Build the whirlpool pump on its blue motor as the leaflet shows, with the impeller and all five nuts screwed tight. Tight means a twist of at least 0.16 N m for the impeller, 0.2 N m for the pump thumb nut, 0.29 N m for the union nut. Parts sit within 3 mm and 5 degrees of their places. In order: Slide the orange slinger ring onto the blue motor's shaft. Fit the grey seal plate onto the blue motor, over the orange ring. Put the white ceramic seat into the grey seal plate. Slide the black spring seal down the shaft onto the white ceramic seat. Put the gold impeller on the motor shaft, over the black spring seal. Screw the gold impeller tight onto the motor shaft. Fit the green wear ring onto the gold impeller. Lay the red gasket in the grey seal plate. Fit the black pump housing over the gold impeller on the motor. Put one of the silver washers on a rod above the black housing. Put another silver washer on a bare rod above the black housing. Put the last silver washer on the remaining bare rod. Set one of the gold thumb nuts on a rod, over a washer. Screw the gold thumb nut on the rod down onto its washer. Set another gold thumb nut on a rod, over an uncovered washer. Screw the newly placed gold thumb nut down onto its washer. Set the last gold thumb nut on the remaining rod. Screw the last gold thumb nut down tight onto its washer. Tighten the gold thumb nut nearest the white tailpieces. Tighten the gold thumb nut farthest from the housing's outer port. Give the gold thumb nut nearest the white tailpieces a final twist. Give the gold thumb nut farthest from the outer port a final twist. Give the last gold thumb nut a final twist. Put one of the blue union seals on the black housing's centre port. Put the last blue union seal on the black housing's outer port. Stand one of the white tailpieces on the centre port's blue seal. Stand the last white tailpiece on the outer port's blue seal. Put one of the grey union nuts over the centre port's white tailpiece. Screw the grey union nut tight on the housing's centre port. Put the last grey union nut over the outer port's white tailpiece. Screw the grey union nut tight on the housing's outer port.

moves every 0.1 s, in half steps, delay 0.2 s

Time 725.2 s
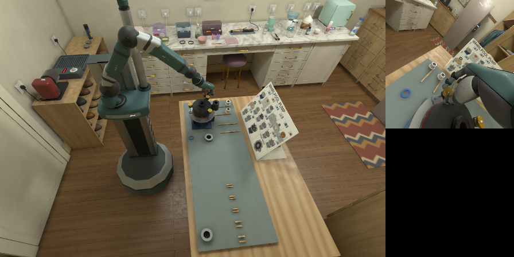C552 R525712491500600500600500510004t505532626i526558626m507545569e426607477

Ri496491496
hold
Rt499499499i500505500
Rt494496500i502507501
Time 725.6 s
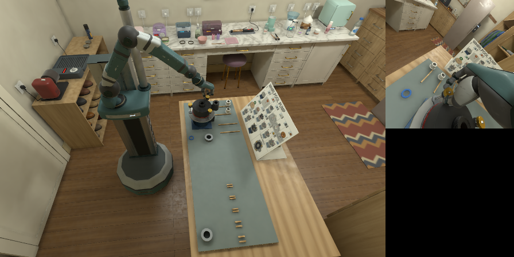C552 R525712491500600500600500510006t508531625i523559625m507545569e426607477

Rt493497500i503507501
Rt493500499i504502500
Rt494503500i505498500
Rt494504500i506496500
